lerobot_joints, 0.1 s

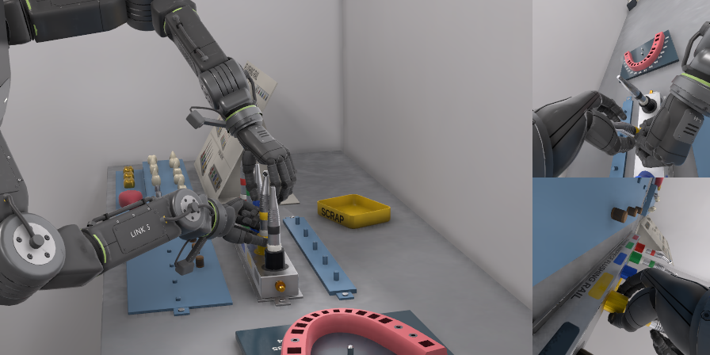R joints 19 35 -48 105 13 -22 -49, 543 -69 55, 91 -2 -41, 2 100 0, 23, tips 12 21 104, 20 57 105, 5 56 105, -8 34 49, -18 34 44. L joints 101 11 -122 88 79 -29 37, 539 -69 130, 0 2 -100, -62 78 2, 29, tips 13 -18 104, 18 -60 105, 3 -60 105, -10 -60 102, -24 -62 91. Torso joints 808. Base. Camera 329 -1433 514, 15 96 -25, 99 -16 -3
{"right_j1.pos": 18.9, "right_j2.pos": 34.5, "right_j3.pos": -48.4, "right_j4.pos": 104.8, "right_j5.pos": 12.9, "right_j6.pos": -22.2, "right_j7.pos": -49.3, "right_grip.pos": 29, "right_thumb_x.pos": 12.4, "right_thumb_y.pos": 21.0, "right_thumb_z.pos": 104.3, "right_index_x.pos": 19.6, "right_index_y.pos": 57.4, "right_index_z.pos": 105.5, "right_middle_x.pos": 5.3, "right_middle_y.pos": 55.9, "right_middle_z.pos": 105.0, "right_ring_x.pos": -8.0, "right_ring_y.pos": 33.9, "right_ring_z.pos": 48.7, "right_little_x.pos": -18.0, "right_little_y.pos": 34.3, "right_little_z.pos": 43.6, "left_j1.pos": 100.8, "left_j2.pos": 11.3, "left_j3.pos": -122.1, "left_j4.pos": 88.3, "left_j5.pos": 78.7, "left_j6.pos": -28.5, "left_j7.pos": 36.7, "left_grip.pos": 37, "left_thumb_x.pos": 12.7, "left_thumb_y.pos": -18.2, "left_thumb_z.pos": 104.5, "left_index_x.pos": 17.7, "left_index_y.pos": -60.2, "left_index_z.pos": 105.3, "left_middle_x.pos": 3.2, "left_middle_y.pos": -60.3, "left_middle_z.pos": 105.2, "left_ring_x.pos": -10.4, "left_ring_y.pos": -60.1, "left_ring_z.pos": 102.4, "left_little_x.pos": -23.5, "left_little_y.pos": -61.7, "left_little_z.pos": 91.4, "t1.pos": 808.5, "forward.pos": 0.0, "left.pos": 0.0, "turn_left.pos": 0.0}

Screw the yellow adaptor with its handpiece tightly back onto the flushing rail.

{"right_j1.pos": 10.3, "right_j2.pos": 25.1, "right_j3.pos": -39.1, "right_j4.pos": 106.5, "right_j5.pos": -0.5, "right_j6.pos": -29.6, "right_j7.pos": -46.9, "right_grip.pos": 10, "right_thumb_x.pos": 14.3, "right_thumb_y.pos": 42.1, "right_thumb_z.pos": 97.6, "right_index_x.pos": 18.8, "right_index_y.pos": 45.7, "right_index_z.pos": 102.5, "right_middle_x.pos": 4.6, "right_middle_y.pos": 46.9, "right_middle_z.pos": 102.0, "right_ring_x.pos": -8.0, "right_ring_y.pos": 34.7, "right_ring_z.pos": 48.1, "right_little_x.pos": -17.7, "right_little_y.pos": 34.2, "right_little_z.pos": 43.6, "left_j1.pos": 97.2, "left_j2.pos": 9.5, "left_j3.pos": -116.0, "left_j4.pos": 92.1, "left_j5.pos": 56.3, "left_j6.pos": -50.6, "left_j7.pos": 78.6, "left_grip.pos": 36, "left_thumb_x.pos": 12.5, "left_thumb_y.pos": -18.5, "left_thumb_z.pos": 104.5, "left_index_x.pos": 17.7, "left_index_y.pos": -60.3, "left_index_z.pos": 105.3, "left_middle_x.pos": 3.2, "left_middle_y.pos": -60.7, "left_middle_z.pos": 105.2, "left_ring_x.pos": -10.4, "left_ring_y.pos": -60.2, "left_ring_z.pos": 102.4, "left_little_x.pos": -23.5, "left_little_y.pos": -62.0, "left_little_z.pos": 91.4, "t1.pos": 808.8, "forward.pos": -0.1, "left.pos": 0.0, "turn_left.pos": 0.0}
